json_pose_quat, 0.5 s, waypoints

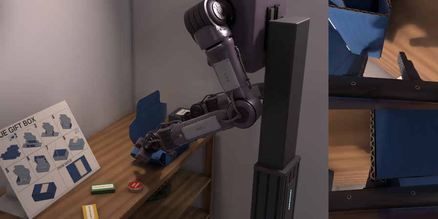R 422 -122 827, 66 7 -75, -10 99 0, 9. L 390 147 862, 70 -33 -64, -10 83 -55, 54. Base. Camera -599 1415 1642, 53 -77 -35, -82 -57 0
{"right": {"position": [0.422, -0.122, 0.827], "rotation": [0.357, -0.050, 0.933, 0.017], "gripper": 0.009}, "left": {"position": [0.390, 0.147, 0.862], "rotation": [0.347, -0.154, 0.891, -0.247], "gripper": 0.054}, "base": [0.000, 0.000, 0.000]}

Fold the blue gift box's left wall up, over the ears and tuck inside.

{"right": {"position": [0.421, -0.120, 0.826], "rotation": [0.356, -0.057, 0.932, 0.021], "gripper": 0.007}, "left": {"position": [0.400, 0.090, 0.873], "rotation": [0.359, -0.138, 0.902, -0.195], "gripper": 0.048}}
